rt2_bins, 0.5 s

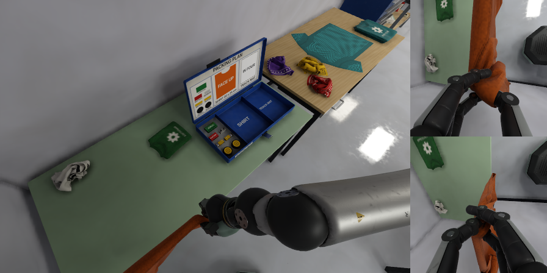R 626 -37 499, 30 20 -93, -95 2 -30, 0, tips 0 2 143, 23 -12 140, 0 18 150, -23 -6 142. L 628 305 506, 31 -25 -92, -95 -1 -31, 0, tips 0 0 141, 23 12 140, 0 -12 151, -23 12 140. Base. Camera 576 30 1053, 39 -35 -85, -64 -77 3

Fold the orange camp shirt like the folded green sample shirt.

0 127 129 129 128 128 128 255 128 128 128 128 128 128 128 128 128 128 128 128 127 128 128 128 128 128 255 128 128 128 128 128 128 128 128 128 128 128 128 128 128 128
